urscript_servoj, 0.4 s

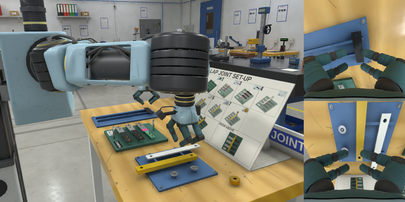R joints 99 63 -110 120 87 -77 -28, 406 -233 87, 0 0 -100, 9 100 0, 22, tips 19 -19 109, 19 19 109, -19 19 109, -19 -19 109. L joints 91 47 -107 74 -84 75 7, 552 308 53, -1 -1 -100, 94 -33 -1, 28, tips 19 22 109, 19 -22 109, -19 -22 109, -19 22 109. Torso joints 673. Base. Camera 6 -778 425, 45 85 -28, 88 -48 -2
servoj([1.7334, 1.0929, -1.9249, 2.1026, 1.5253, -1.3519, -0.4801]) # right
rq_move(206) # right
set_thumb([0.019, -0.019, 0.109]) # right
set_index([0.019, 0.019, 0.109]) # right
set_middle([-0.019, 0.019, 0.109]) # right
set_ring([-0.019, -0.019, 0.109]) # right
servoj([1.5871, 0.8119, -1.8740, 1.2948, -1.4668, 1.3009, 0.1244]) # left
rq_move(192) # left
set_thumb([0.019, 0.022, 0.109]) # left
set_index([0.019, -0.022, 0.109]) # left
set_middle([-0.019, -0.022, 0.109]) # left
set_ring([-0.019, 0.022, 0.109]) # left
set_torso([0.673])
set_base([0.000, 0.000, 0.0000])

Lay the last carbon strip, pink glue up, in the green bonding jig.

rq_move(205) # right
servoj([1.5202, 0.7687, -1.8765, 1.1537, -1.4671, 1.2455, 0.2079]) # left
set_thumb([0.019, 0.021, 0.109]) # left
set_base([0.000, 0.000, 0.0001])
